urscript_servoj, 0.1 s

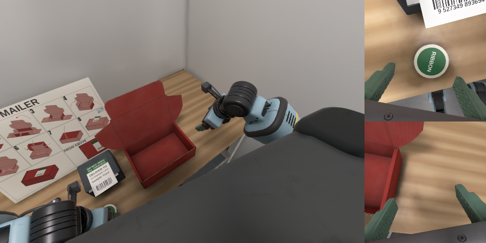R joints 33 42 -18 131 36 -93 5, 448 -271 155, 49 9 -87, 51 -83 20, 89. L joints 82 48 -103 134 45 -79 78, 301 174 49, 13 -3 -99, -25 -97 0, 90. Torso joints 463. Base. Head -25 52. Camera 145 -32 614, 56 -26 -79, -42 -91 0
servoj([0.5754, 0.7337, -0.3200, 2.2786, 0.6312, -1.6279, 0.0949]) # right
rq_move(48) # right
servoj([1.4381, 0.8404, -1.8035, 2.3445, 0.7938, -1.3737, 1.3683]) # left
rq_move(46) # left
set_torso([0.463])
set_base([0.000, 0.000, 0.0000])
set_head([-0.4377, 0.9061])

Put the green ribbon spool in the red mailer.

servoj([1.4256, 0.7918, -1.7943, 2.2646, 0.7999, -1.3508, 1.3471]) # left
set_base([0.000, 0.000, -0.0001])
set_head([-0.4363, 0.9063])
